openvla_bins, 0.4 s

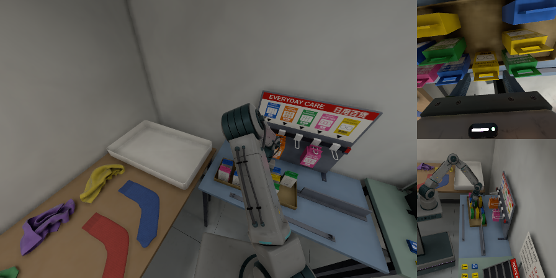R 266 204 797, -10 86 49, 91 28 -31, 73. Base. Camera 816, 0 -74 -68

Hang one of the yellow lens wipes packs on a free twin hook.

125 151 143 128 128 128 169 128 128 128
